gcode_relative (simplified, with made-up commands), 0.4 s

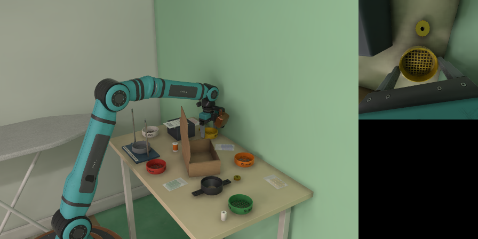R 866 18 28, 3 0 -100, 98 19 3, 97. Camera -273 -1287 870, 54 74 -41, 80 -60 -3

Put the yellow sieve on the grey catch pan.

G91 G1 X0.4 Y0.2 Z-1.5 A-0.1 B0.0 C0.2 S84.6
